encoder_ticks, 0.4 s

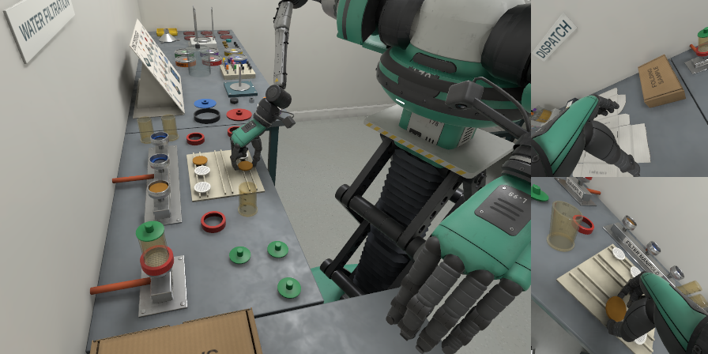R joints 22 98 -78 132 -9 -40 107, 283 -361 22, 2 -1 -100, 99 -16 2, 26, tips 15 18 124, 15 74 125, 6 43 71, -9 40 63, -21 40 57. L joints 102 82 -93 130 66 -69 52, 440 270 287, 1 0 -100, -100 0 -1, 96, tips 15 12 123, 21 -106 124, 4 -106 125, -13 -107 122, -28 -104 102. Torso joints 326. Camera 714 330 585, -48 -64 -60, -82 57 3
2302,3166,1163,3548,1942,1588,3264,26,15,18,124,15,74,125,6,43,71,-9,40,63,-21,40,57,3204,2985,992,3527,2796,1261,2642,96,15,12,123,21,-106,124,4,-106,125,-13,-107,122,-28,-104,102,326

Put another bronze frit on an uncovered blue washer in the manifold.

2304,3172,1165,3554,1947,1589,3261,11,15,23,124,15,69,125,6,43,69,-9,40,62,-21,39,56,3204,2985,992,3527,2796,1261,2642,96,15,12,123,21,-106,124,4,-106,125,-13,-107,122,-28,-104,102,326
